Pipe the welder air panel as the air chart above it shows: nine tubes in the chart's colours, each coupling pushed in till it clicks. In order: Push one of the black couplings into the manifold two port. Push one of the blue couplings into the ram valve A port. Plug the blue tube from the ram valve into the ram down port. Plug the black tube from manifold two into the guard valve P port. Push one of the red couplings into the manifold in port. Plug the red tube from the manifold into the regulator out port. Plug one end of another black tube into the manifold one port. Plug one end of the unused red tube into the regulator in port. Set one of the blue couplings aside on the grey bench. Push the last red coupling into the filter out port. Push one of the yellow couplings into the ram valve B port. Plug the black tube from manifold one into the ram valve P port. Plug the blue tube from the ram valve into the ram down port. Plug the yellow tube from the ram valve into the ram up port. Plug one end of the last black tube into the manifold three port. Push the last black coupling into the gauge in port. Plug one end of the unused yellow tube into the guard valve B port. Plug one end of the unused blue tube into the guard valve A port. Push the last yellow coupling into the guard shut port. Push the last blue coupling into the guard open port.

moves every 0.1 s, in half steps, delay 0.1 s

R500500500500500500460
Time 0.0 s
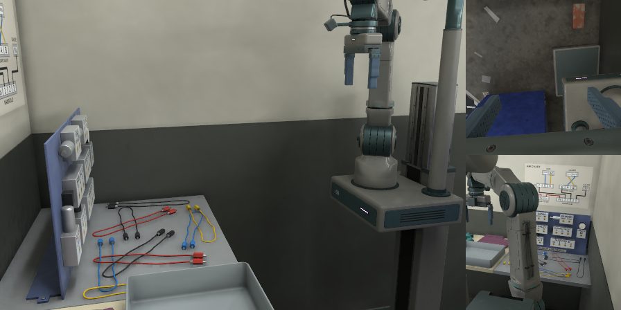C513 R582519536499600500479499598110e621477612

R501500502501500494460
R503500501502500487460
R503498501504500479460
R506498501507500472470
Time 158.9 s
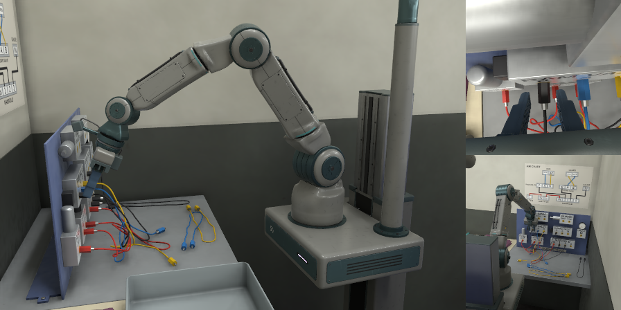C513 R406584518457590490478500598032e509493523

R545440524500512500500
R560444540501526497500
R571470557501542494500
R577500572501556490500
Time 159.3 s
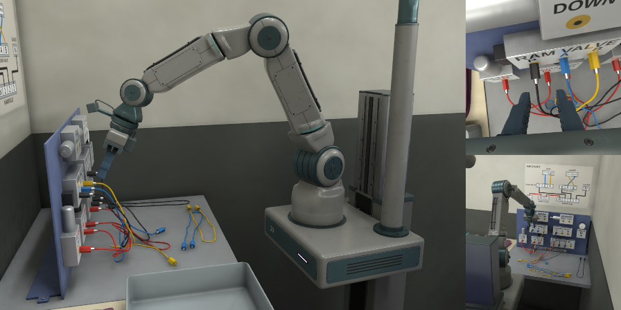C513 R416572524457590496491500600032e521487525

R580514580499562491500
R579516583499562491500
R579516583498562489500
R577518582496564490500
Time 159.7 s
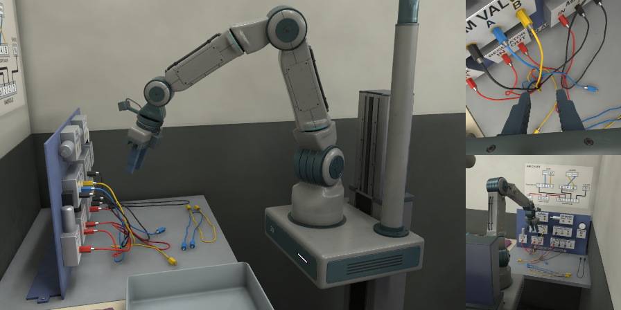C513 R433575541464593512534501594032e532482526

R573518580497570492500e518496496
R569520577496576493500e505500485
R552524565497580495500
R534528554498582497500
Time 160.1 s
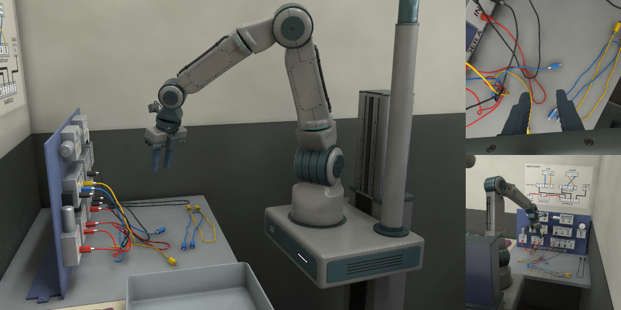C513 R448579557479595524577501564032e536481526

R516530542498580497500
R503530531499580498500
R495530526500580500500
R490530522500580500500
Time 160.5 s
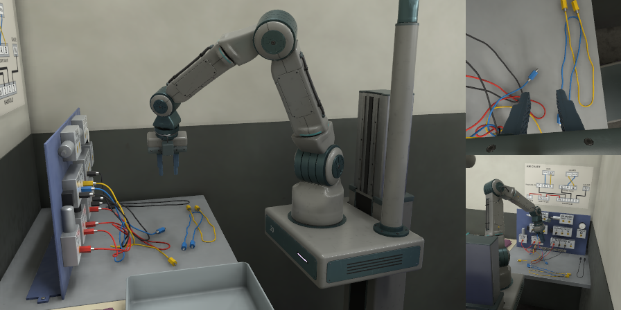C513 R451585565497595530600500509032e525487515

R492530521500580500500
R490534522500580500500
R489542521500580500500
R485554518500578500500
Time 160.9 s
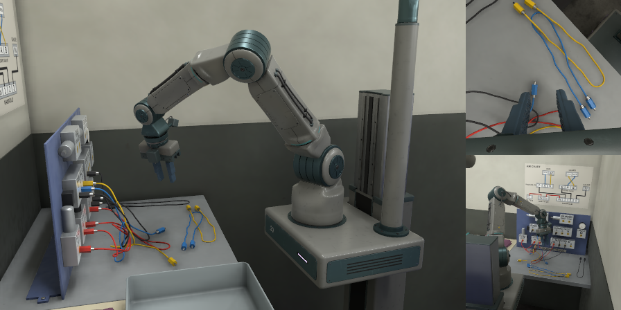C513 R450592570515595527587500451032e508499507

R480574510500564500500
R476588503500546500500
R480580498498528501500
R485560498498516501500
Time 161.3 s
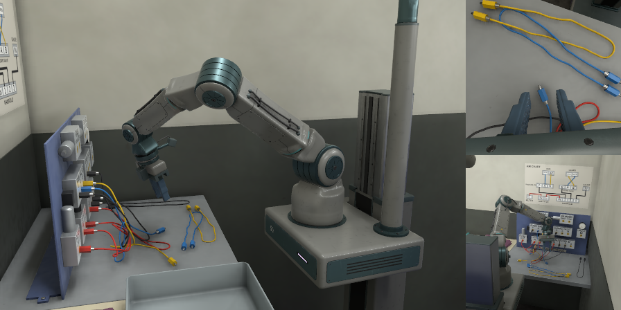C513 R445608571525595518558500419032e491514507

R492532498
hold
hold
hold
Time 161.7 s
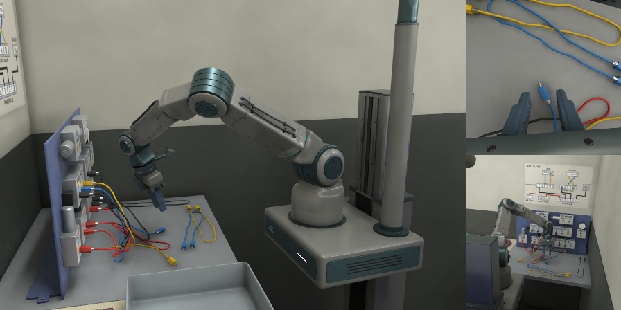C513 R443614571526595516555500416032e487520508

R492516495
R488534491
R489554493499500503500
R493562497
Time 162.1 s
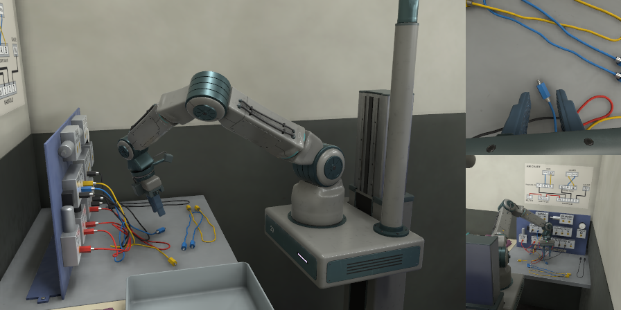C513 R442619570525595516555500416032e485522508

R500554500
R505542504
R505532504
R504524502e492516498
